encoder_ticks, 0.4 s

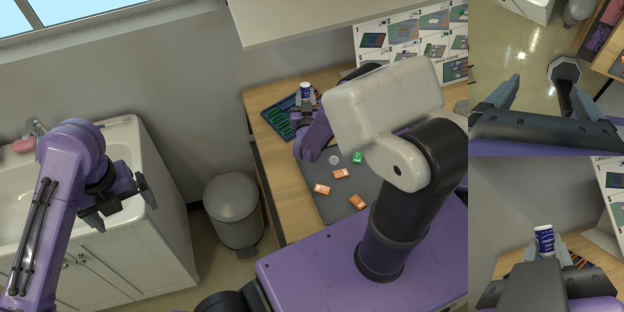R joints 108 -12 8 90 -111 -92 -167, 656 -223 928, 89 -45 -3, -45 -89 0, 31. L joints 159 80 60 120 9 -158 -67, 340 341 1205, 0 0 -100, 0 -100 0, 94. Torso joints 768. Base. Camera -71 197 1827, 56 -12 -82, -39 -91 -14
3277,1911,2139,3068,790,998,144,31,3852,2955,2732,3412,2152,248,1288,94,768,0,0,2048

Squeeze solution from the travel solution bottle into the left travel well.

3277,1911,2139,3068,790,998,144,1,3852,2955,2732,3412,2152,248,1289,94,768,0,0,2048
